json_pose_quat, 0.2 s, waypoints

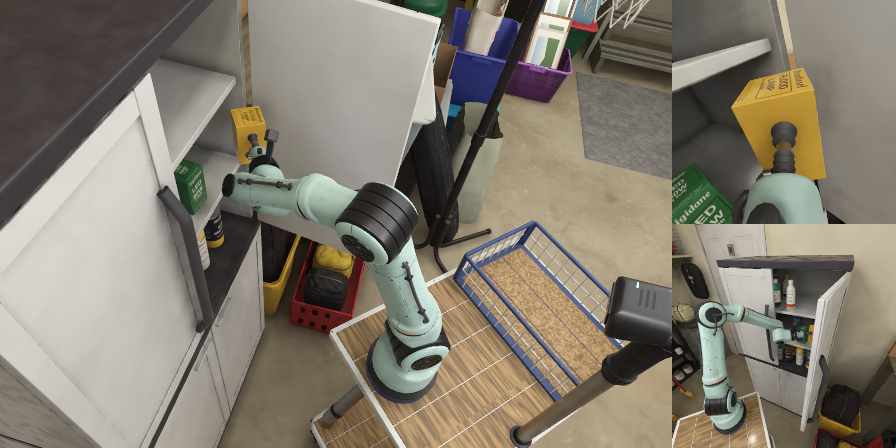R 391 -621 1325, -20 -98 -1, -98 20 0, 0. Camera 727 200 2093, -39 -50 -77, -86 50 10
{"arm": {"position": [0.391, -0.621, 1.325], "rotation": [0.544, 0.451, -0.550, 0.445], "gripper": 0.000}}

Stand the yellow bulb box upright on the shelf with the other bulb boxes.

{"arm": {"position": [0.407, -0.642, 1.286], "rotation": [0.543, 0.452, -0.546, 0.451]}}
